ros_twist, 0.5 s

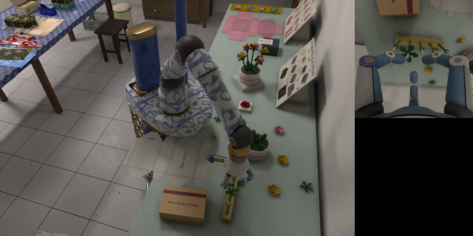R 546 -83 189, 0 0 -100, -19 98 1, 39, tips 0 -28 133, 24 13 132, -24 14 132. Base. Camera 892 -553 1085, -59 40 -70, 60 80 -5

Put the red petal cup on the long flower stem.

twist: {linear: {x: -0.146, y: 0.158, z: -0.030}, angular: {x: -0.01, y: 0.03, z: 0.17}}
gripper: {position: 0.049}
thumb: {thumb_x: 0.000, thumb_y: 0.000, thumb_z: 0.000}
index: {index_x: 0.000, index_y: 0.000, index_z: 0.000}
middle: {middle_x: 0.000, middle_y: 0.000, middle_z: 0.000}
cmd_vel: {linear: {x: 0.000, y: 0.000}, angular: {z: 0.000}}
